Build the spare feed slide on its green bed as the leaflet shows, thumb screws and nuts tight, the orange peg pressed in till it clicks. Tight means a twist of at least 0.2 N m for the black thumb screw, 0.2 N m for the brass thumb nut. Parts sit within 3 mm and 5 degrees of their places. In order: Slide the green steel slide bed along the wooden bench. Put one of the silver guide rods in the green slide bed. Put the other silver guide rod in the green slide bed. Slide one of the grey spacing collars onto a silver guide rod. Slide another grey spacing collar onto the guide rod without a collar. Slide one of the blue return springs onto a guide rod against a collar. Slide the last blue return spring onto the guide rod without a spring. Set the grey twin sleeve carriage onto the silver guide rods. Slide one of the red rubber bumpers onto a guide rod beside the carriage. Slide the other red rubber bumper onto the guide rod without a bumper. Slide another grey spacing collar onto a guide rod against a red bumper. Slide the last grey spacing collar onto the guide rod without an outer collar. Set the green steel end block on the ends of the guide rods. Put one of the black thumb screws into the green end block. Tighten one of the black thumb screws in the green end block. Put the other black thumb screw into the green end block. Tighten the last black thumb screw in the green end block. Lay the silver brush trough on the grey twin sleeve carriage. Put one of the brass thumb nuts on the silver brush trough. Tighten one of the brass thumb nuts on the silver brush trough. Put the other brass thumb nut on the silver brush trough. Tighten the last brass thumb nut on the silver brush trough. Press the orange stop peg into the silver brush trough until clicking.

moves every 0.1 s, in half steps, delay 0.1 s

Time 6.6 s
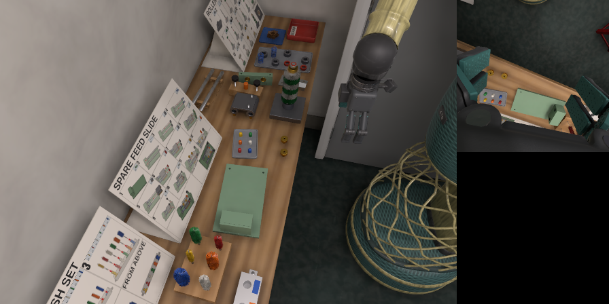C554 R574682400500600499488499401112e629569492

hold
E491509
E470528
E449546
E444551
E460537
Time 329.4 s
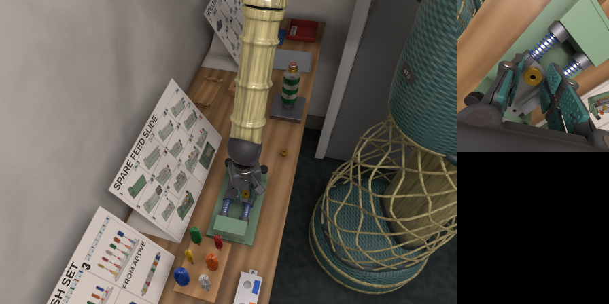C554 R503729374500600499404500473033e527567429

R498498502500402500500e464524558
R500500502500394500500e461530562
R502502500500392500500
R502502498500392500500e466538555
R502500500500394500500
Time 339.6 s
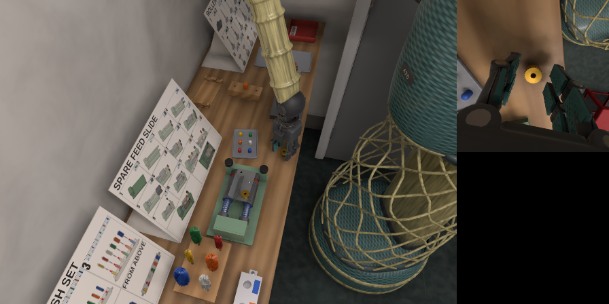C554 R537745425500600499572499431046e512576464

R500502500
hold
R500500500500500500460
R500500500500500500460
R500500500500500500460
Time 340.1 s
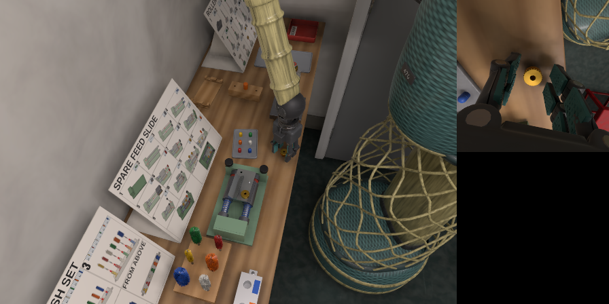C554 R537746424500600499572499431042e512578465

R500500500500500500477
hold
hold
R500484500
R499462496500504500500
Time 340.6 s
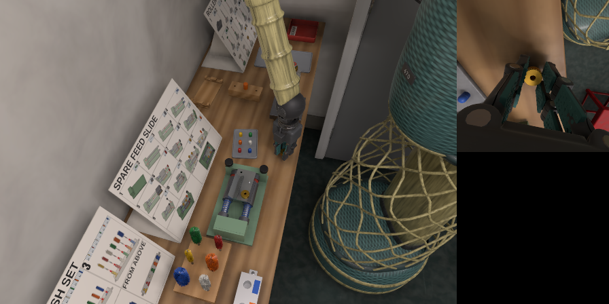C554 R537746424500600499572499431022e512578465

R489434484500516500500e541420472
R476412470502528500500e560394454
R467406457502540500500e554406486
R460410449500546500500e536434528
R445438437500556500500e513472528
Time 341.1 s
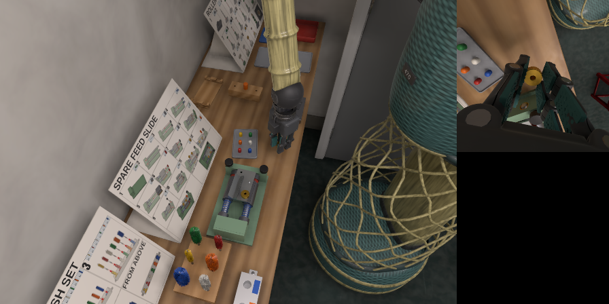C554 R532727418500600500556500417022e523557461

R430470420498566500500e494508503
R421490405498570500500e487526476
R420496401500570500500e488530458
R433508417500560502500e489532451
R450520440498546502500e491532451
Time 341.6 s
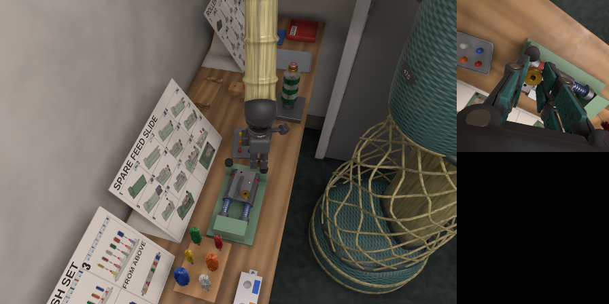C554 R513718396500600500498500400022e522559459

R471526465498528502500e495524460
R489524486
R500516498
hold
hold
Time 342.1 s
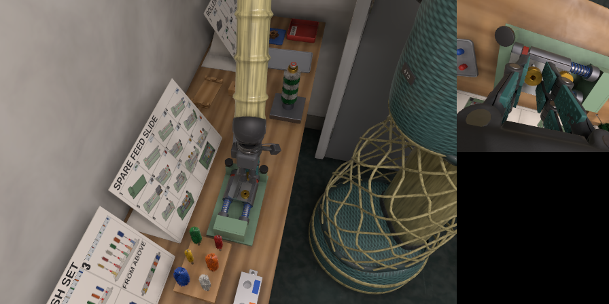C554 R506724387500600500475500403022e520565451

hold
hold
R500502500
R500506500498500500500
R500510500
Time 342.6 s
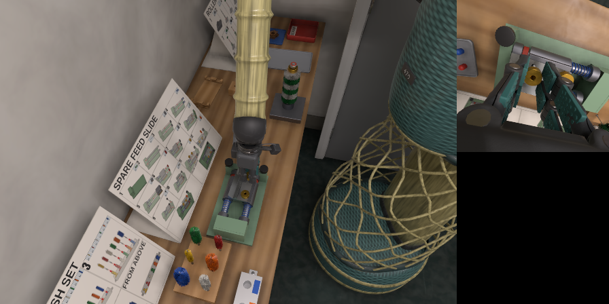C554 R506724387499600500476500403022e520565451

R502512500
R502512500500500498500
R502510500
R500510500
R500500500
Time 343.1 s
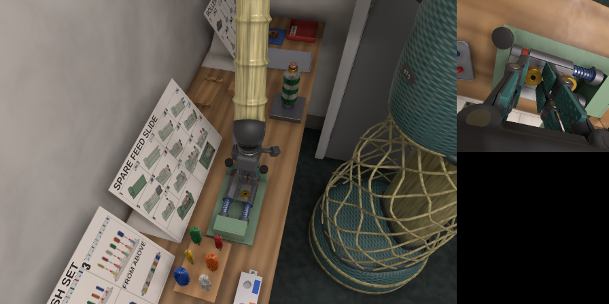C554 R506728387500600499476499403022e519567450

hold
hold
hold
hold
hold
hold
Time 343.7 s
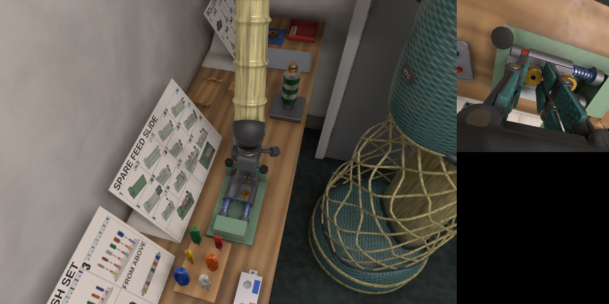C554 R506728387500600499476499403022e519567450

R500502500
R500506500
R500506500
hold
R500500500
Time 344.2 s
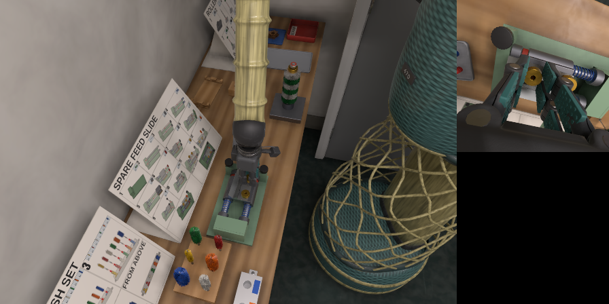C554 R506728387500600499476499403022e519568450

hold
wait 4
R500500500500538502500
R500500500500574502500
R500500500502584500500e529478448
R500500498502584500500e528482452
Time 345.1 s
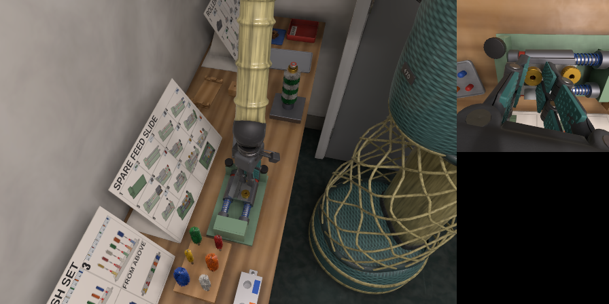C554 R506728387500600499443499418022e522565444

R498498500500586502500
R498498500500586502500e529484450
R500498500502586500500
R500498500500580500500
R500498500500548502500
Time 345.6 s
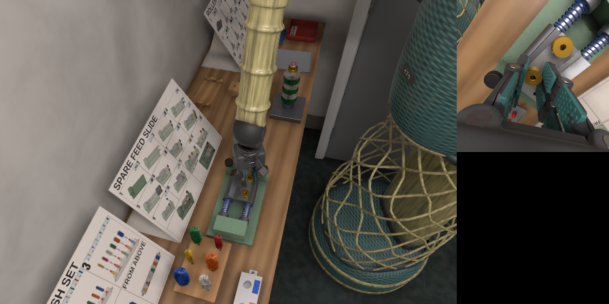C554 R506728388500600499401500486022e529561431

hold
R498498500500502500500
hold
hold
R500500500500500500500
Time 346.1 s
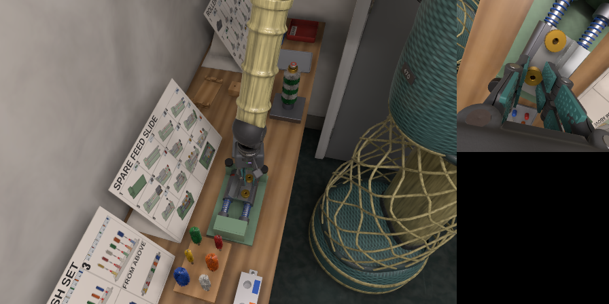C554 R506728388500600499400500500022e531560427

hold
hold
hold
R500500500500500500511
hold
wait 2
